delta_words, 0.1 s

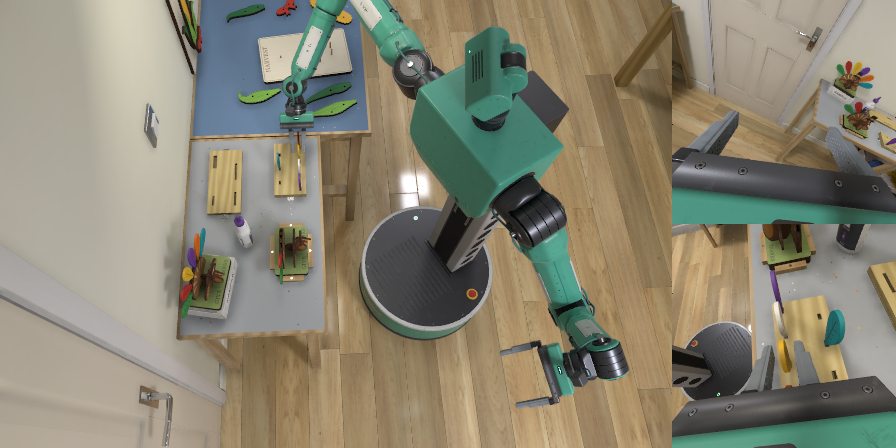R -110 1630 970, 4 71 -70, -100 0 -5, 25. L 428 1331 177, -88 45 -14, -25 -19 95, 110. Base. Camera 1734, 1 92 39, 100 -1 0

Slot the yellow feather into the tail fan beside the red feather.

R down 2 near 2 tipaway 0 L right 0 tipaway 0 B500500500
